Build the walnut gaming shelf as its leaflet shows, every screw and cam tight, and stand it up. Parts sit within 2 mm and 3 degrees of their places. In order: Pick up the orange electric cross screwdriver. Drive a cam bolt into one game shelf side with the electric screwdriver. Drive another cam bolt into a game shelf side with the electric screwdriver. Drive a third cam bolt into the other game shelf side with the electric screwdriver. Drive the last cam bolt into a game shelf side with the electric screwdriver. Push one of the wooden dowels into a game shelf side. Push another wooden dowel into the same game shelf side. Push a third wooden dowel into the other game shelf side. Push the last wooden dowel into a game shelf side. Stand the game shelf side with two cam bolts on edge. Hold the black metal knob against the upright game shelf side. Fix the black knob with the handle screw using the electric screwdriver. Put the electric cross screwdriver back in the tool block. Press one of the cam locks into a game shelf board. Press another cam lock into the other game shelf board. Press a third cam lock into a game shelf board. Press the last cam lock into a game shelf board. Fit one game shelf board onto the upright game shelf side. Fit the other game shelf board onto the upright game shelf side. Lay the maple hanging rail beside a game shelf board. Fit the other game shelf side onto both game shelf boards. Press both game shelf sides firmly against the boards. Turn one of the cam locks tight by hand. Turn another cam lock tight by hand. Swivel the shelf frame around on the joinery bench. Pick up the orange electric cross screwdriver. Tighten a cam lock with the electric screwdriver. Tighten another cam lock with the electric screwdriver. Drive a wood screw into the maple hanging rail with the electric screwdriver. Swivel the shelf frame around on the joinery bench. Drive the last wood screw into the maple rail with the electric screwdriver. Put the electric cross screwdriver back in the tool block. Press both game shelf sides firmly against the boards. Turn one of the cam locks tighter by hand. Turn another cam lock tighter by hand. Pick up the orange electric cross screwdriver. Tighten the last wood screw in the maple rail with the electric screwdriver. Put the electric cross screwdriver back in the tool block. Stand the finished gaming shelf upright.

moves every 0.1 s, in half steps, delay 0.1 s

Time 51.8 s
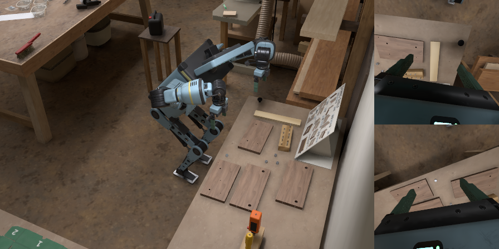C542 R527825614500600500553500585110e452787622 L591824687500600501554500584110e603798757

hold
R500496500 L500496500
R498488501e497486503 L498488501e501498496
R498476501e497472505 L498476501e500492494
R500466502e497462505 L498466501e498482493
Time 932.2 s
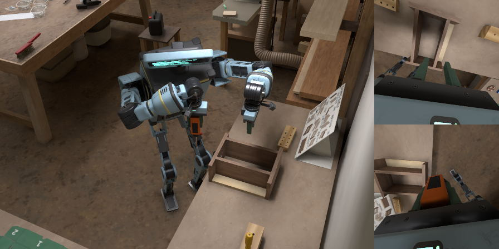C542 R499788568500600500401500510042e426762562 L561791562500600500463500407038e581759631

R502498500 B510519556
B511521564
B512523570
B512525573
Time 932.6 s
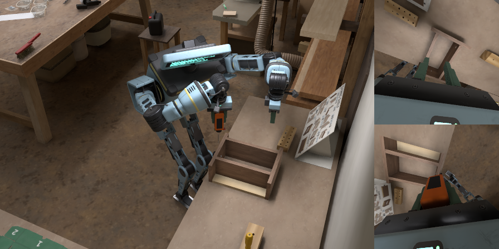C542 R529788575500600500400500492042e455762557 L591791580500600500481500402038e597759650

B512526576
B513525577
B513525576
B512524573
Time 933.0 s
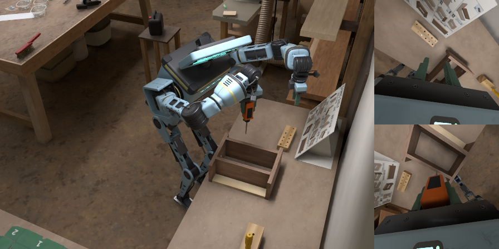C542 R564788592500600500405500469042e496762557 L623791612500600500504500400038e613759681

B511523569
B511521564
B510518556
B508515547
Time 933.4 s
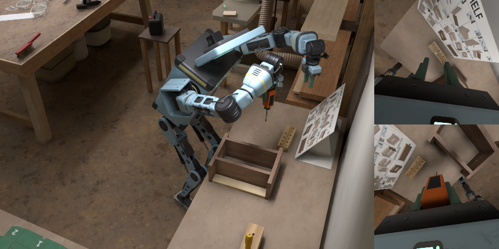C542 R594788616500600500414500449042e540762569 L647791649500600500526500404038e621759718

B506512536
B504509526
B503505515
hold
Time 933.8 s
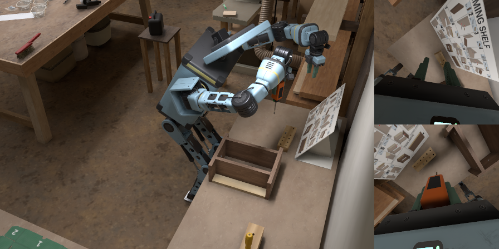C542 R603788627500600500419500442042e552762575 L653791663500600500534500406038e622759729

hold
hold
hold
hold
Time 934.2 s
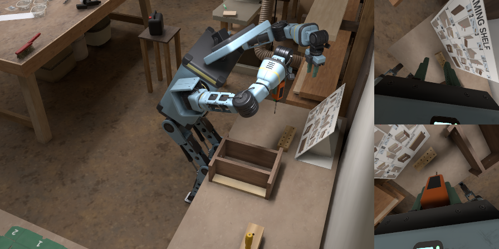C542 R603788627500600500419500442042e554762575 L653791663500600500534500406038e622759730

hold
hold
hold
R513520505e501494504
R530544512e501484511
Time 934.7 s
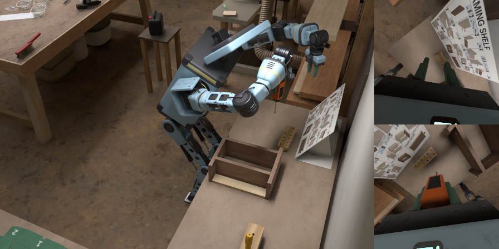C542 R603789627500600500419500442042e554762575 L653791663500600500534500406038e622759731

R549572516e514500518
R561588519e529526524
R563596520500502500500e536542528
R559590519
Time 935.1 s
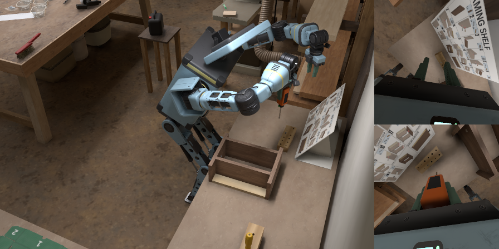C542 R612803630500600500419500442042e557763579 L653791663500600500534500406038e622759731

R544568515
R528542511
R513516505
hold
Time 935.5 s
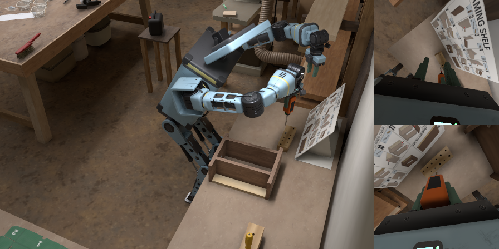C542 R622819633500600499418499442042e563771584 L653791663500600500534500406038e622759730

R500498500
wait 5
R500496502
hold
hold
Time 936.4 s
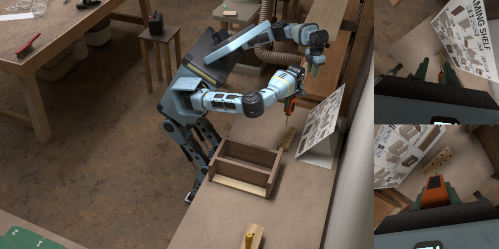C542 R623819633500600499418500442042e564772585 L653791663500600500534500406038e622759731

hold
R500508498
R501518496
R501530494
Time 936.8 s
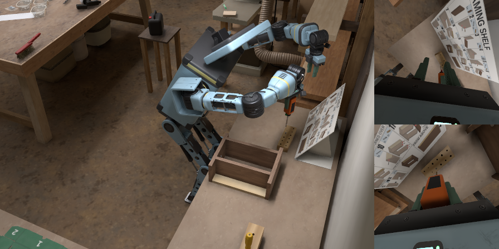C542 R623821633500600499418500442042e564773584 L653791663500600500534500406038e622759731

R503536495
R503530495
R500520498
R498508500
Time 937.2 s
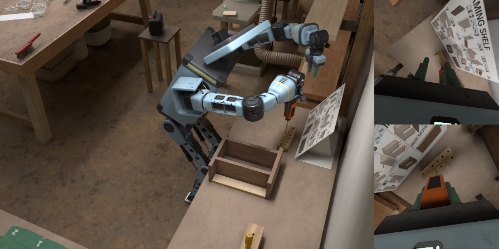C542 R624828632500600499418500442042e564776583 L653791663500600500534500406038e622759731

hold
R500498500
R500500500
R500504500e498494500
R500506500
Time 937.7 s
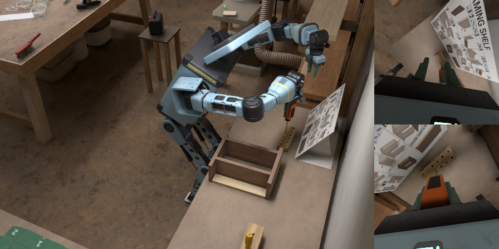C542 R623829632500600499418500442042e564777583 L653791663500600500534500406038e622759731

R500506500
R500506500
R500504500
hold
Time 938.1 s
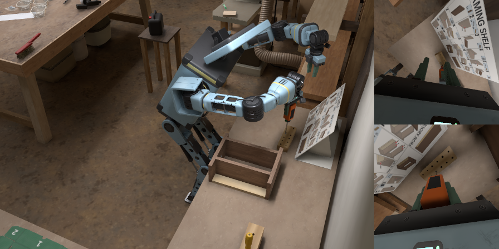C542 R623830632500600499418500442042e564777583 L653791663500600500534500406038e622759731

hold
hold
hold
hold
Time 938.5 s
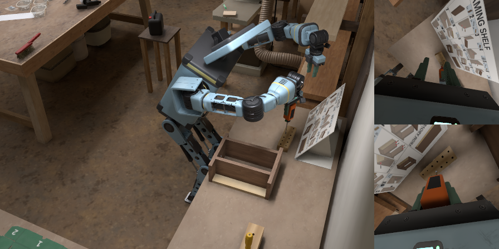C542 R623830632500600499418500442042e564777583 L653791663500600500534500406038e622759731

hold
hold
R500498500
R500492500
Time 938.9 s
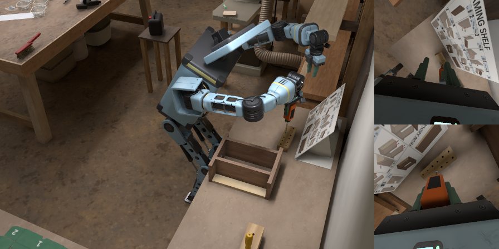C542 R623830632500600499418500442042e564777583 L653791663500600500534500406038e622759731

R500480500
R500470500
R498468500
R498468500
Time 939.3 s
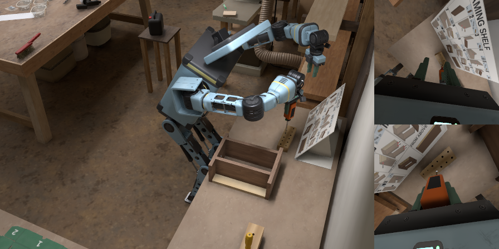C542 R623826632500600499418500442042e564775583 L653791663500600500534500406038e622759731

R500464500
R500456500
R500452502
R500456502
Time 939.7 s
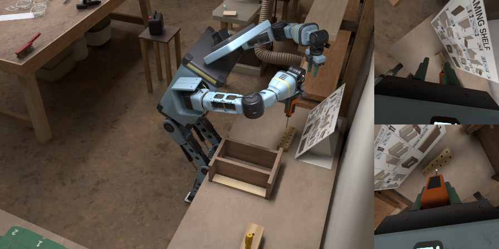C542 R623819631500600499418500442042e564772584 L653791663500600500534500406038e622759731

R500472500
Re498490501
hold
hold
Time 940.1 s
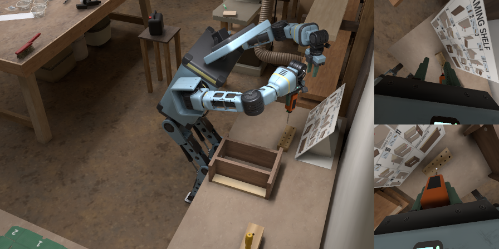C542 R623813632500600499418500442042e563769585 L653791663500600500534500406038e622759731

R500508500
R500520500
R500534500
R500542500
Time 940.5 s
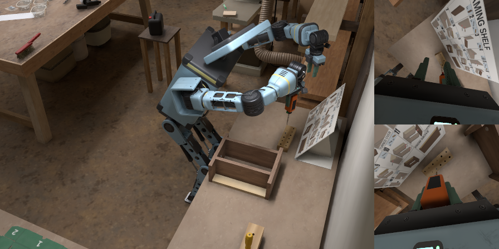C542 R623816632500600499418500442042e563770585 L653791663500600500534500406038e622759731

R500544498
R500540500e500516494
R500526500e499510496
R500514500e500508498
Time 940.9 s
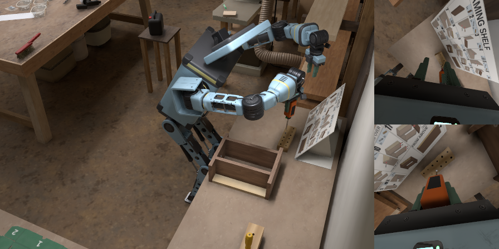C542 R623826631500600499418500442042e564776583 L653791663500600500534500406038e622759731

Re499504498
hold
hold
hold
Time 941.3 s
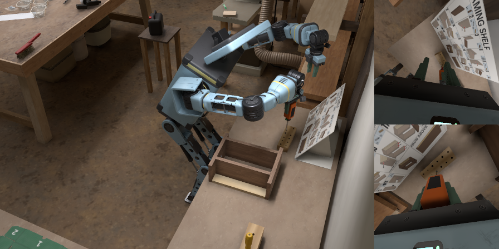C542 R623827631500600499418500442042e564776583 L653791663500600500534500406038e622759730

R498502500
R498508500
R500510500
R500508500
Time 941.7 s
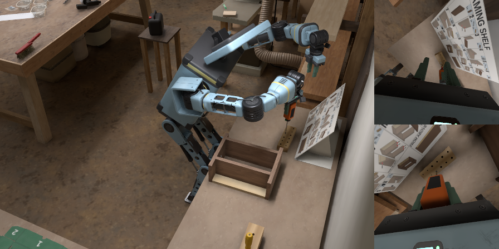C542 R623829631500600499418500442042e564777583 L653791663500600500534500406038e622759730

R500506500
R500506500
R500504500
R500504500
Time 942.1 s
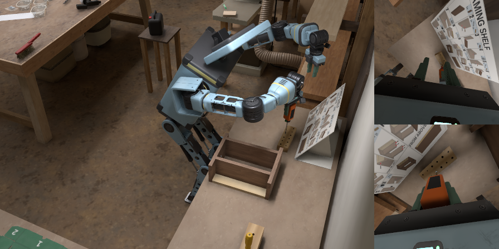C542 R623831631500600499418500442042e564778583 L653791663500600500534500406038e622759731

hold
hold
hold
hold
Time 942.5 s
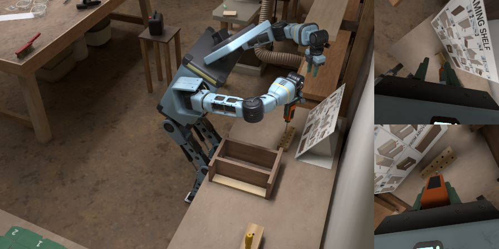C542 R623831631500600499418500442042e564778583 L653791663500600500534500406038e622759730

hold
R500502500
hold
R500504500
